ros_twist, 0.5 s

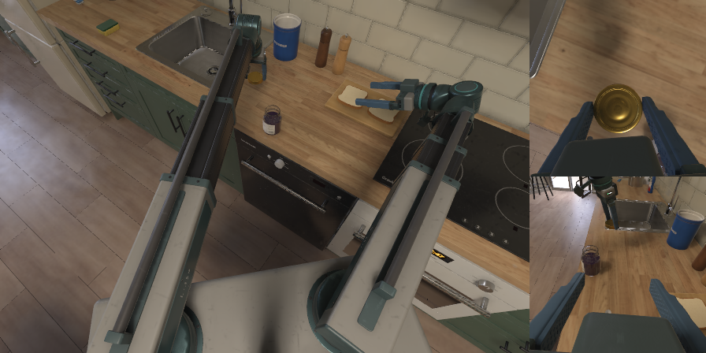R 592 -412 1181, 68 60 -43, 66 -75 0, 80. L 882 -119 1055, 29 -9 -95, -30 -95 0, 60. Camera 30 -13 1730, 51 -9 -85, -17 -99 0

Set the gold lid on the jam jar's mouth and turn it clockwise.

right_twist: {linear: {x: 0.000, y: 0.000, z: 0.000}, angular: {x: 0.00, y: 0.00, z: 0.00}}
right_gripper: {position: 0.080}
left_twist: {linear: {x: -0.107, y: -0.021, z: -0.001}, angular: {x: 0.01, y: -0.01, z: 1.79}}
left_gripper: {position: 0.050}
